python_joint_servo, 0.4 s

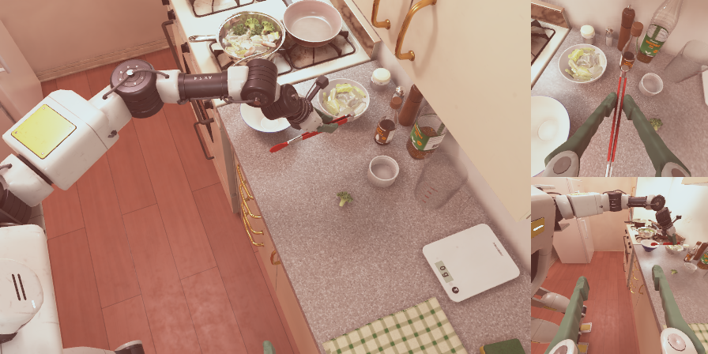R joints 77 64 -20 132 -55 33 -104, 426 -160 362, 5 94 -34, 98 2 19, 124. L joints 122 31 -93 58 -57 -18 -61, 884 368 189, 66 7 -75, 11 -99 0, 12. Torso joints 467. Camera 442 -288 1211, 18 47 -86, 93 -36 -1
right.servo_j([1.351, 1.108, -0.340, 2.300, -0.964, 0.574, -1.823])
right.gripper.move(0.124)
left.servo_j([2.130, 0.546, -1.620, 1.019, -0.996, -0.313, -1.065])
left.gripper.move(0.012)
torso.move(0.467)

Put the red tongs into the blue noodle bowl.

left.servo_j([2.125, 0.658, -1.625, 0.989, -0.926, -0.327, -1.122])
left.gripper.move(0.000)
